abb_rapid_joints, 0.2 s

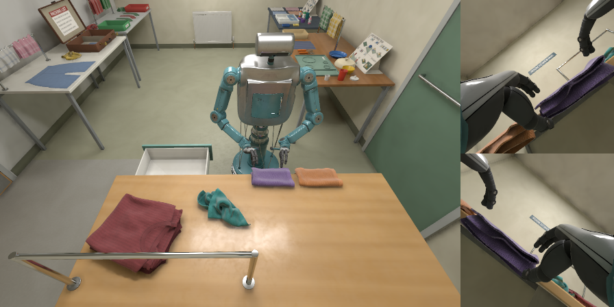R joints 10 22 -51 89 -112 -50 128, 491 -94 805, 91 15 -38, 37 7 93, 55, tips 15 12 125, 21 82 126, 4 82 126. L joints 20 26 -67 88 -99 -60 124, 491 80 804, 91 -16 -38, -37 7 -93, 65, tips 15 -7 125, 21 -87 125, 4 -87 126. Torso joints 279. Base. Camera 1354 -244 1793, -70 0 -72, 0 100 -1
T_ROB_R: MoveAbsJ [10.0,22.0,-50.9,88.9,-112.2,-49.7,128.3], vmax, fine, tool0;
T_ROB_R: g_MoveTo 55.1;
T_ROB_R: Set_thumb [15.2,12.0,124.7];
T_ROB_R: Set_index [21.5,82.3,125.6];
T_ROB_R: Set_middle [3.8,81.9,125.6];
T_ROB_L: MoveAbsJ [20.5,25.6,-67.3,88.0,-99.1,-60.4,123.6], vmax, fine, tool0;
T_ROB_L: g_MoveTo 65.3;
T_ROB_L: Set_thumb [15.2,-6.8,124.6];
T_ROB_L: Set_index [21.5,-87.0,125.4];
T_ROB_L: Set_middle [3.9,-87.2,125.8];
Set_torso [278.7];
Set_base [0.0,0.0,0.0];

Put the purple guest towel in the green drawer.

T_ROB_R: MoveAbsJ [10.4,22.0,-51.4,88.1,-112.9,-50.3,129.0], vmax, fine, tool0;
T_ROB_R: g_MoveTo 80.4;
T_ROB_R: Set_thumb [15.3,-2.0,124.7];
T_ROB_R: Set_index [21.4,95.3,125.6];
T_ROB_R: Set_middle [3.8,94.9,125.6];
T_ROB_L: MoveAbsJ [20.5,25.6,-67.4,87.8,-99.1,-60.4,123.8], vmax, fine, tool0;
T_ROB_L: g_MoveTo 82.0;
T_ROB_L: Set_thumb [15.2,1.7,124.5];
T_ROB_L: Set_index [21.4,-95.3,125.3];
T_ROB_L: Set_middle [4.0,-95.5,125.7];
Set_base [-0.2,-0.3,0.0];
